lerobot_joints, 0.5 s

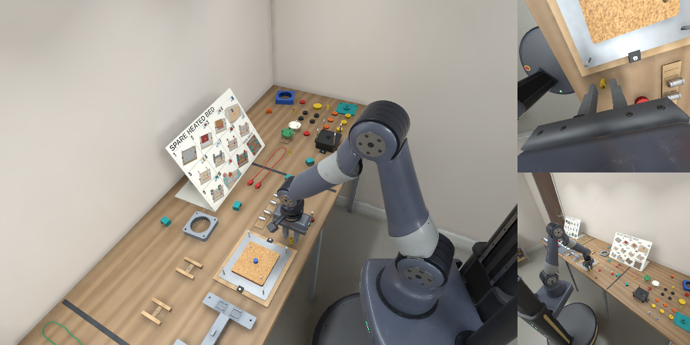R joints 31 33 107 0 39 87, 375 -186 853, 1 -1 -100, 89 -46 1, 26. Torso joints 480. Base. Camera 407 430 1753, 7 -71 -70, -100 -4 -6
{"j1.pos": 30.5, "j2.pos": 33.4, "j3.pos": 107.4, "j4.pos": -0.2, "j5.pos": 38.8, "j6.pos": 87.0, "grip.pos": 23, "t1.pos": 480.3, "forward.pos": 0.0, "left.pos": 0.0, "turn_left.pos": 0.0}

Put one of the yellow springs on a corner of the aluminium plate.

{"j1.pos": 30.5, "j2.pos": 34.7, "j3.pos": 107.7, "j4.pos": -0.2, "j5.pos": 37.2, "j6.pos": 87.0, "grip.pos": 0, "t1.pos": 480.3, "forward.pos": 0.0, "left.pos": 0.0, "turn_left.pos": 0.0}
